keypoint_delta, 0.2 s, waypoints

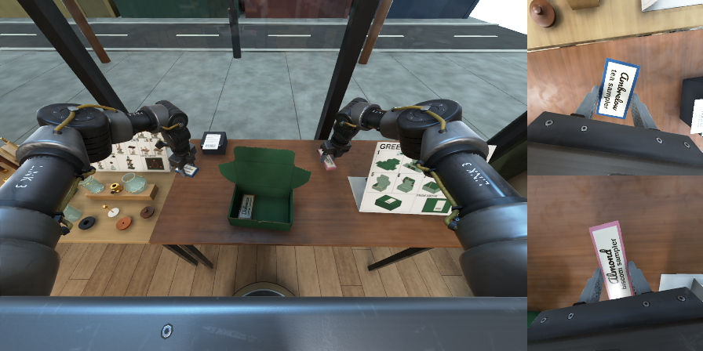R 305 610 575, -3 99 16, 98 0 17, 44. L -343 610 513, -15 99 6, 36 0 93, 52. Base. Head 0 52. Camera 696, 0 79 62, 100 0 0

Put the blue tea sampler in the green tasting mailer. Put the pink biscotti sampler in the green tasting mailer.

R500499499508501502492501499 L500500499497499492503499508 B500500500
